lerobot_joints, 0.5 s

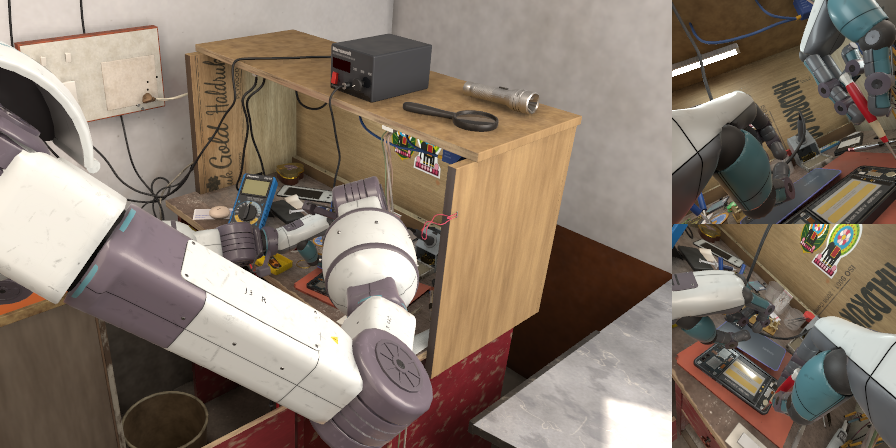R joints 61 31 -60 96 35 -61 34, 739 -19 859, 1 6 -100, 91 40 3, 0, tips 22 44 152, 24 70 155, 9 56 79. L joints 28 21 -26 90 -24 -8 55, 791 97 828, 69 -31 -65, -65 11 -75, 0, tips 24 -45 133, 27 -72 136, 9 -54 92. Torso joints 528. Base. Camera -75 -854 1592, 58 66 -47, 76 -65 3
{"right_j1.pos": 60.8, "right_j2.pos": 31.1, "right_j3.pos": -59.9, "right_j4.pos": 96.2, "right_j5.pos": 35.2, "right_j6.pos": -61.2, "right_j7.pos": 33.6, "right_grip.pos": 0, "right_thumb_x.pos": 22.1, "right_thumb_y.pos": 44.0, "right_thumb_z.pos": 152.5, "right_index_x.pos": 24.3, "right_index_y.pos": 70.2, "right_index_z.pos": 155.1, "right_middle_x.pos": 8.8, "right_middle_y.pos": 55.7, "right_middle_z.pos": 78.7, "left_j1.pos": 27.5, "left_j2.pos": 21.3, "left_j3.pos": -26.5, "left_j4.pos": 90.2, "left_j5.pos": -23.9, "left_j6.pos": -8.3, "left_j7.pos": 55.5, "left_grip.pos": 0, "left_thumb_x.pos": 23.9, "left_thumb_y.pos": -45.1, "left_thumb_z.pos": 132.9, "left_index_x.pos": 26.9, "left_index_y.pos": -71.8, "left_index_z.pos": 135.7, "left_middle_x.pos": 8.7, "left_middle_y.pos": -54.1, "left_middle_z.pos": 92.5, "t1.pos": 527.5, "forward.pos": 0.0, "left.pos": 0.0, "turn_left.pos": 0.0}

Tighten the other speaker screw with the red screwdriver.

{"right_j1.pos": 62.5, "right_j2.pos": 32.4, "right_j3.pos": -60.9, "right_j4.pos": 93.7, "right_j5.pos": 45.7, "right_j6.pos": -55.8, "right_j7.pos": 21.2, "right_grip.pos": 0, "right_thumb_x.pos": 23.9, "right_thumb_y.pos": 57.6, "right_thumb_z.pos": 147.9, "right_index_x.pos": 26.4, "right_index_y.pos": 56.3, "right_index_z.pos": 149.8, "right_middle_x.pos": 8.8, "right_middle_y.pos": 55.7, "right_middle_z.pos": 78.7, "left_j1.pos": 27.5, "left_j2.pos": 21.2, "left_j3.pos": -26.5, "left_j4.pos": 90.2, "left_j5.pos": -23.9, "left_j6.pos": -8.3, "left_j7.pos": 55.4, "left_grip.pos": 0, "left_thumb_x.pos": 23.6, "left_thumb_y.pos": -44.7, "left_thumb_z.pos": 133.1, "left_index_x.pos": 26.7, "left_index_y.pos": -72.1, "left_index_z.pos": 135.6, "left_middle_x.pos": 8.7, "left_middle_y.pos": -54.1, "left_middle_z.pos": 92.6, "t1.pos": 527.4, "forward.pos": 0.0, "left.pos": -0.1, "turn_left.pos": 0.0}
